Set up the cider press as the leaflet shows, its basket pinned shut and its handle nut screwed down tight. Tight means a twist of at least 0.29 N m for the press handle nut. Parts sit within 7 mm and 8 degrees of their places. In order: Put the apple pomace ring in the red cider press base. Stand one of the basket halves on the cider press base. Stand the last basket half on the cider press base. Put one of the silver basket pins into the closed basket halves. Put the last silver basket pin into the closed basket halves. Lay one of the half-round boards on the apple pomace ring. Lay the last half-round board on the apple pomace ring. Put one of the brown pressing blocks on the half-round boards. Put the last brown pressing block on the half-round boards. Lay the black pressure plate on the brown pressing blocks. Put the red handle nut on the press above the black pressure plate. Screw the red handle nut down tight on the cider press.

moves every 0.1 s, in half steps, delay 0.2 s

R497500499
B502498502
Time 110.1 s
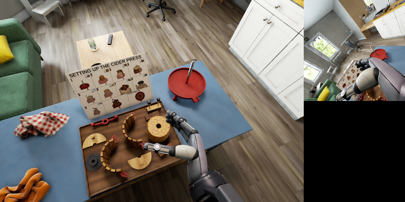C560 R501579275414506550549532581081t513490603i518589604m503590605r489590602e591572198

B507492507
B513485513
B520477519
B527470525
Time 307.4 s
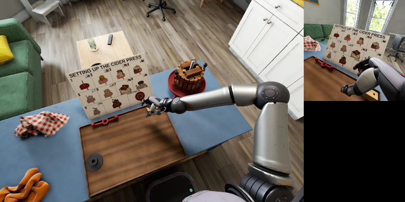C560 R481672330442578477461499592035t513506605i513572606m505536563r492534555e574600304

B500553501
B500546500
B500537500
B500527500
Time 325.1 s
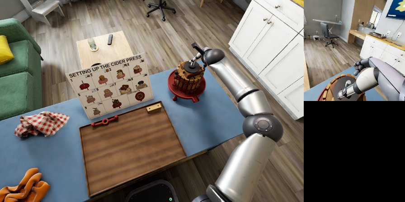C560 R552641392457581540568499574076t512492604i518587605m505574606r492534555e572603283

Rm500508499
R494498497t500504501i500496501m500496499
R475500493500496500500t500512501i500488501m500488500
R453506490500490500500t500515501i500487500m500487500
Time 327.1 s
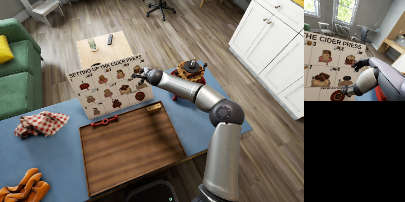C560 R477663370451587506511499599056t513505604i520573605m505574605r492534555e547602293

R399560429500474496500
R401562425500474496500
R403564424500474496500
R405566423500474496500
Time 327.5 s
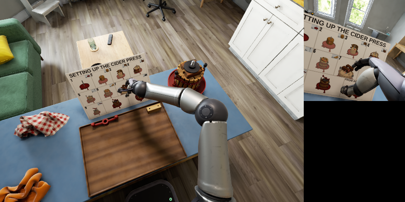C560 R459674358453588499495499600056t513505604i520573605m505574605r492534555e537604295

R405566423500474496500e442540508
R405564423500474496500
R409564426500474496500
R416558431501476497500
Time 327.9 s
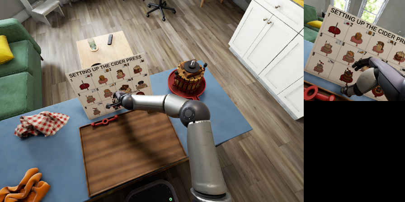C560 R441687343457590490478500597056t513505604i520573605m505574605r492534555e526610296

R432548442501480497500
R450534457501486497500
R472518475
R486508487
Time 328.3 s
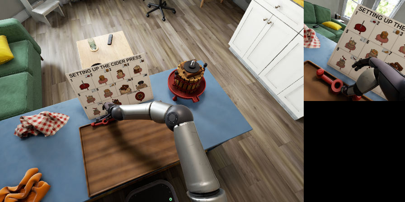C560 R431695334460591486467500595056t513505604i520573605m505574605r492534555e516616296

hold
hold
hold
hold
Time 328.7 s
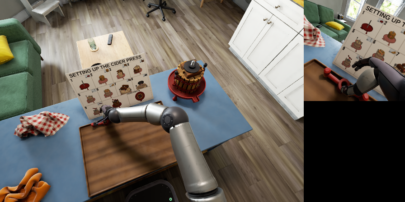C560 R429696333460591486466500594056t513505604i520573605m505574605r492534555e515617295

hold
R503498501
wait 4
R499518494
R498538489501498502500
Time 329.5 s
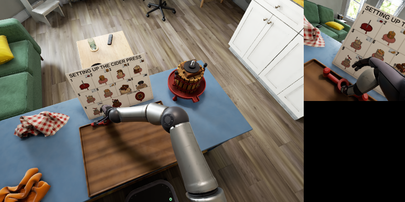C560 R429696333460591486466500594056t513505604i520573605m505574605r492534555e515617295

R499554487
R498556489
R500550493500500500500
R500542496
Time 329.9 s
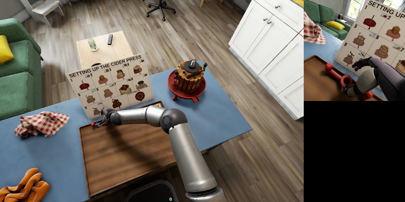C560 R429703332460590485465500594056t513505604i520573605m505574605r492534555e515623296

R499528498
hold
hold
hold
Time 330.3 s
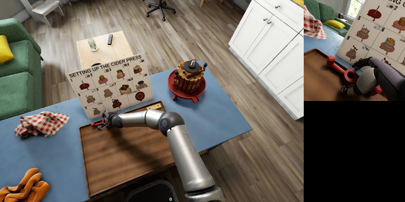C560 R429709332460590485465500594056t513505604i520573605m505574605r492534555e513628295

R501498497
hold
Rt500505500i500494500m500495500
hold
Rt500505500i500494500m500495500
Rt500505500i500495500m500495500
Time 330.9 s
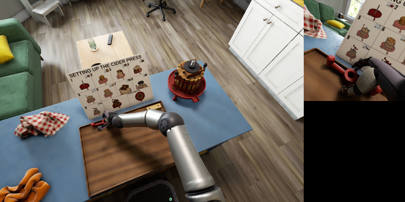C560 R429709332460590485466500594049t513508604i520569605m505570605r492534555e513628295

Rt500504500i500495500m500495500
Rt500504500i500495500m500501500
Rt500504500i500496500m500501500
Rt500504500i500495500
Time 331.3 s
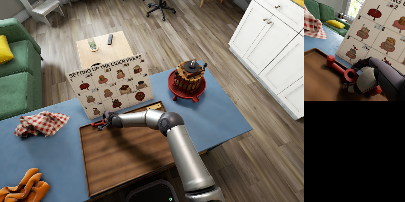C560 R429709332460590485466500594040t513513604i520563605m505568605r492534555e514628295

Rt500504500i500496500
Rt500501500i500501500
Rt500506499i500497499m500496499
Rt501514497i499493498m500492498r500500498
Rt502519495i499490498m500490498
Rr500500497
Rt502519495i499489498m500490498
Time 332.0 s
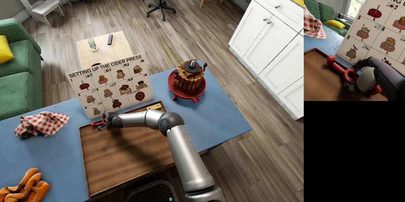C560 R429709332460591485465500594033t512518604i520560605m506567605r492534553e513628295

Rr500500498
Rm499490498r500500498
Rr500500498
hold
Rt504518495r500501498
R499498498
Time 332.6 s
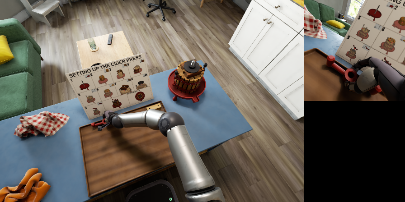C560 R429709332460591486465500594032t512518604i520560605m505566605r492534550e514628295

R499486498
R499470498r500501498e509482504
R501454497
R499444498i498488497m500493499
R501446497t503519495i498485496m500495499r500501499
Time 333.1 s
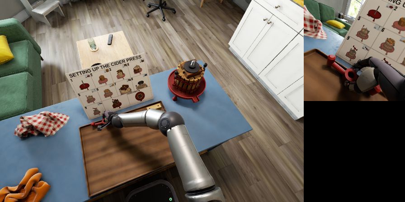C560 R429706332460591485465500594029t513519604i520561606m505561604r492535547e514625296

R501456497
R501470497
hold
hold
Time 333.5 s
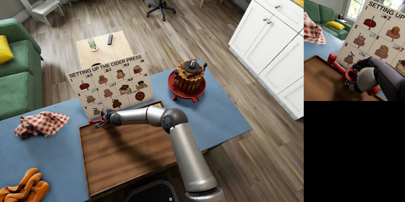C560 R429699332460590485466500594029t513519604i520561606m505560604r491536547e516620296

hold
hold
R506482503
R517466509502502499500
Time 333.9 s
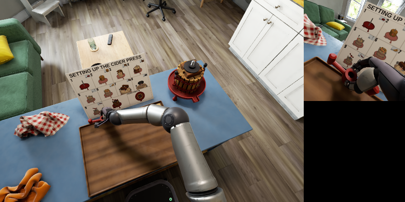C560 R429698331460591485466500594029t513519604i520561606m505560604r491536547e516619296

R529442518502504499500
R538424522503506498500
R542416524503508498500
R543418522
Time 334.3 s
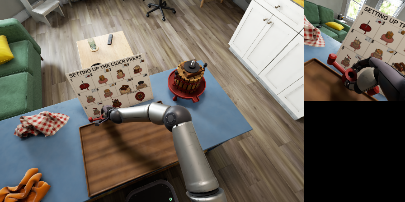C560 R433691334460591487467499595029t513519604i520560606m505560604r491536547e519613296

R535432517501506497500
R526448513
Re512486497
R505484501
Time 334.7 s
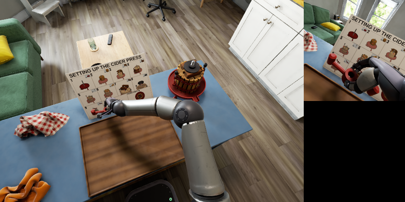C560 R440679338461591489471499596029t513519604i520560606m505560604r491536547e525603294

hold
hold
hold
hold
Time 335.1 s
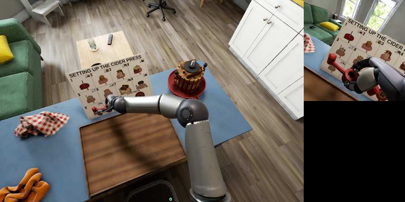C560 R440677339461592489471499596029t513519604i520560606m505560604r491536547e526603294

hold
B500497500
B500489500
B500477500
B500465500
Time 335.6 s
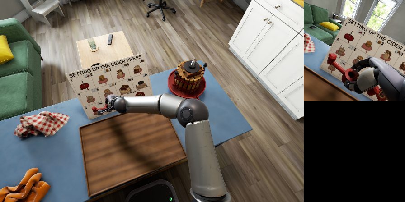C560 R441677339462592489471499596029t513519604i520560606m505560604r491536547e527603295

B500455500
B500447501
B500441501
B500436501
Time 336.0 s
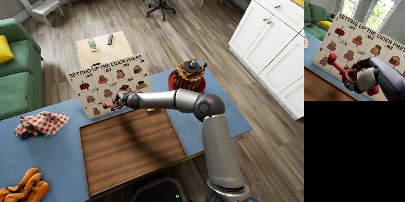C560 R462677346461592489471499596029t513519604i520560606m505560604r491536547e545603301

B500434500
B500435500
B500438500
B500443501
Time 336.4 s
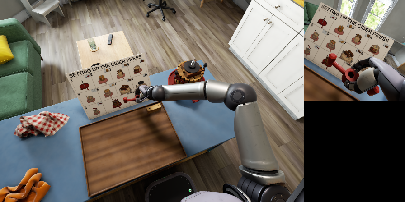C560 R486677355461592489471499596029t513519604i520560606m505560604r491536547e571603311

B500451501
B500460500
B500470500
B500481500
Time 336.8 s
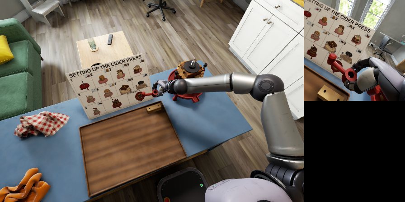C560 R508677363461591489471499596029t513519604i520560606m505560604r491536547e591603318

hold
hold
hold
hold
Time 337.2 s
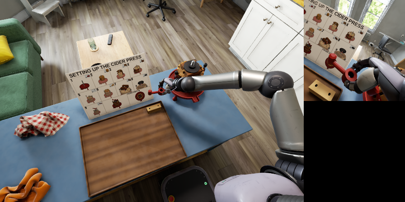C560 R510677364461592489471499596029t513519604i520560606m505560604r491536547e596603320

hold
Rt504519496i498484496m500497500
hold
hold
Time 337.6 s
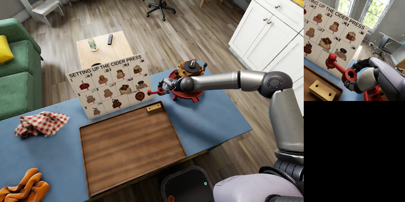C560 R510677364461592489471499596029t513519604i520560606m505560604r491536547e596603320

hold
R503494498
R516480495502502499500
R534460494502504499500
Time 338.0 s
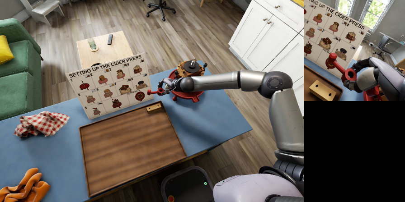C560 R510677364461592489471499596029t514519605i520560606m505560604r491536547e596603320

R557434495503508498500
R577414497502512496500
R589402506504514495500t502520494
R595400517504514495500
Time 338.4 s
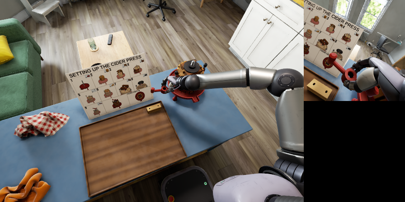C560 R520666364462592493476498597029t514519605i520560606m505560604r491536547e604596318

R595404533504514495500
R594408547503514494500
R590416563503516494500
R585422575503516494500
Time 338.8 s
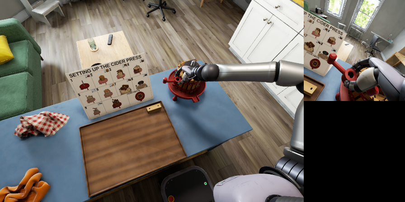C560 R537650371464593498484496599029t513519605i520560606m505560605r491536547e617588312

R575434586504516495500
R567444588504514495500
R551458577504512495500
R536470558
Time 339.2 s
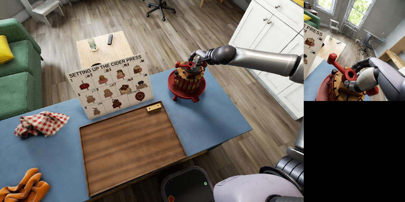C560 R548641384467594503492494599029t513519605i520560606m505560605r491536547e622589311

R519482533
R508490514502502499500
hold
hold
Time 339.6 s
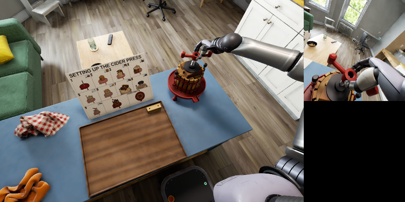C560 R553638392468595505495493600029t513519605i520560606m505560605r491536547e621591313

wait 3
R497494495
hold
hold
R498496497
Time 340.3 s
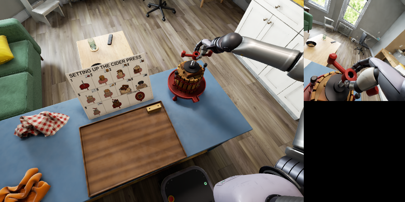C560 R553638392469595505495493600029t513519605i520560606m505560605r491536547e621590312

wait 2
R498504497
R496510498499500498500
R497516499
R497514499498500497500
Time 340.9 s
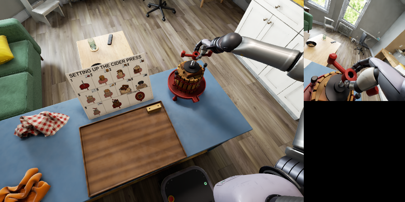C560 R553639392469595505495493600029t513519605i520560606m505560605r491536547e621591313

R499508498
hold
R498498497
R498496497
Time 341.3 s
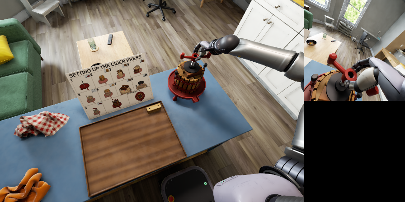C560 R553641392470595504495494600029t513519605i520560606m505560605r491536547e620591313

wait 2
R499502498
R499510498
R499516498
R500516496
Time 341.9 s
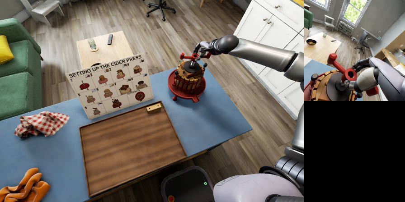C560 R553641392470595504495494600029t513519605i520560606m505560605r491536547e620592314

R500514496
R500512496
hold
hold
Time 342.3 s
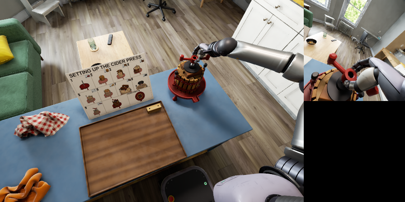C560 R553645392470595504495494600029t513519605i520560606m505560605r491536547e620593314

hold
hold
R498500497500516500500
R498500497500530500500
R497498495500540500500
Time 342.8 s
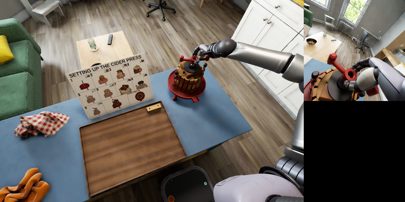C560 R553645392470595504497494600029t513519605i520560606m505560605r491536547e619592314

R498498497502544499500
R498498497502546499500
R498498497502546499500
R498498497500546500500
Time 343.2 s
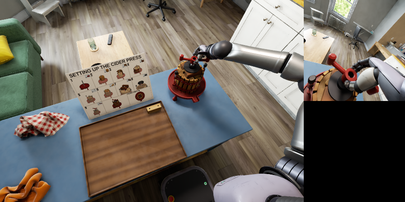C560 R553646392472595511518495598029t512519604i520560606m505561605r491536547e613588313

R498498497500544500500
R498498497500544500500
R497498495502544499500
R497498495502546499500
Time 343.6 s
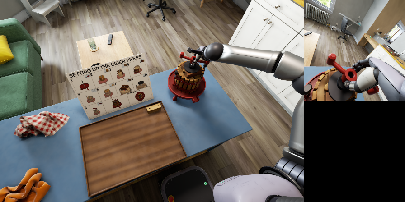C560 R552646392476595518547495588029t512519604i520560606m505561605r491536547e606586312

R497498495500546500500
R498498497500544500500t504519495i497484495m501496499
R496498498500544500500
R496498498500544500500
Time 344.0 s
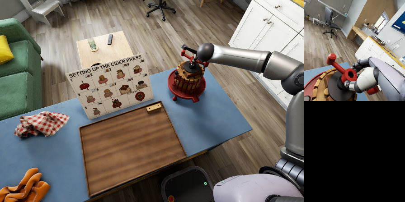C560 R552646392481595523566495575029t512519604i520560606m505561605r491536547e597587312

R496498498500546500500
R496498498502546499500
R495498496501542497500
R498498497501530497500
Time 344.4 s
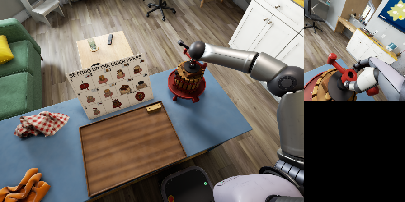C560 R552646392488595527584495555029t513518605i519560606m506560604r491536547e589591313

R498498497
R500498496500504500500
hold
hold
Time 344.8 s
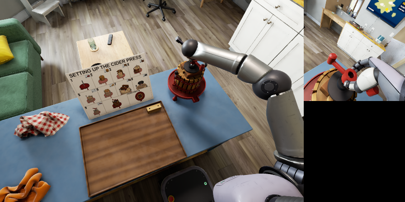C560 R552646392493595529591494540029t513519605i519560606m506560605r491536547e584594313

R499498498
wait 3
R499500498t502510498i500492498m500498499
Rt501500500i500499500m500499500
Rt500498500i500501500m500502500
Rt500498500i499503500m500503500
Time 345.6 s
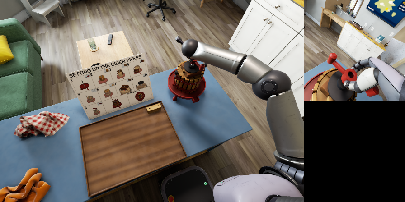C560 R552646392493595529591495541032t513517605i519561606m506561605r491536547e584594313

Rt500497500i499504500m500504500
Rt500492500i500507500m500508501r500499502
Rt500492500i501507500r500499504
Rr500499504
Rm500502500r500499505
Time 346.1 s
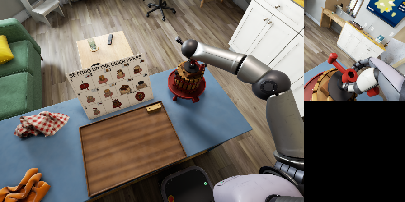C560 R552646392493595529591494541046t513510605i519568606m506568605r492535548e584594314

Rr500499504
Rr500499504
hold
hold
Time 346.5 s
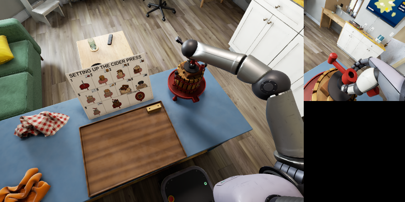C560 R552646392493595529591494541050t513508605i520570606m506570605r492534554e584594314

R500484496
R500468496
R500448496
R499438498
R499442498
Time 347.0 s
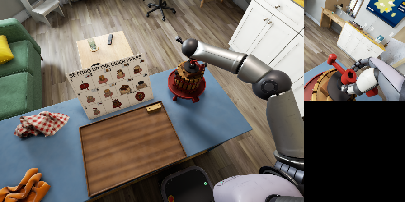C560 R552642392493595529591494541050t513508605i520570606m506570605r492534555e584593313

R499456498
R499472498
hold
hold
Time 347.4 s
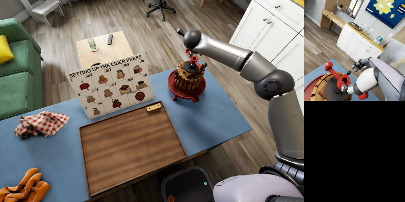C560 R552634392493595529591495541050t513508605i520570606m506570605r492534555e583591312

hold
hold
Rt503502500i500503500m499501500
Rt525516499i501515498m499509501r500499506
Rt543536488i502531490m499529499r499507528
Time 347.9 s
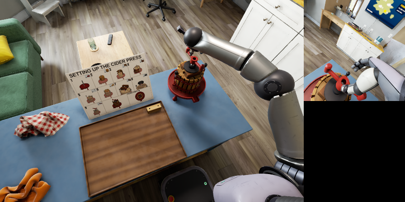C560 R552633392493595529591494541050t514508605i520571606m506570605r492534555e583591312

Rt541554473i502540482m499545490r496541545
Rt516560462i501530483m499544481r494578527
Rt491548467m499529482r495577500
R500498496t485528481i500505495r497546483
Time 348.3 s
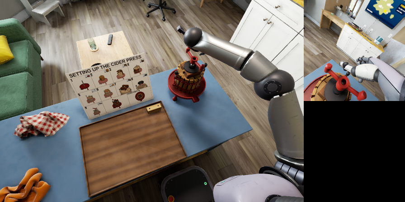C560 R552633392493595529591494541041t563560581i522612591m504615598r488572602e583591312

Rt494509493i499499501m500503497r500514489
Rt497495504i495482514m499483512r500498501
Rt495482511i493454522m499443517r502459514
Rt485471511i494435516m501417490r505425497
